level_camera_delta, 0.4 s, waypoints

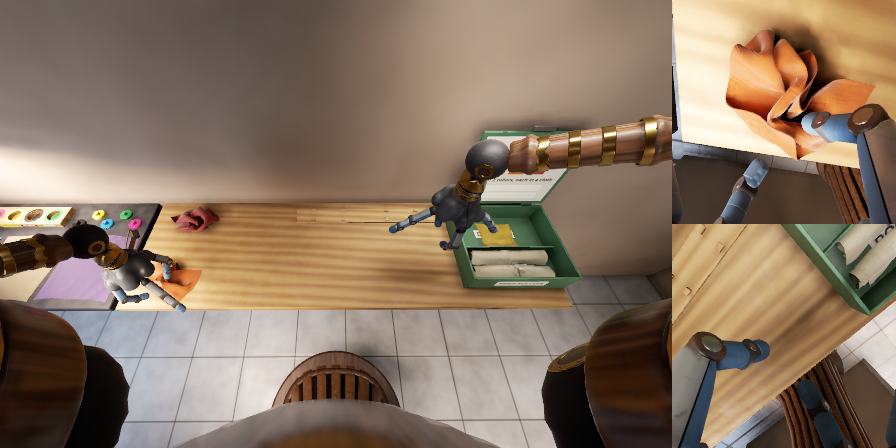R 313 652 405, 0 100 0, 0 0 -100, 50, tips 0 -34 179, 146 0 157, 0 35 179, -146 0 157. L -586 810 303, 0 100 0, 56 0 83, 60, tips 0 40 179, 146 0 157, 0 -40 178, -146 0 158. Base. Head 0 56. Camera 871, 0 83 56, 100 0 0

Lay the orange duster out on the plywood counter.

R493499499500500500499t500500500i499500501m500500500r499500500 L500502500500500500500t500500500i499500501m500501500r500500500 B500500500
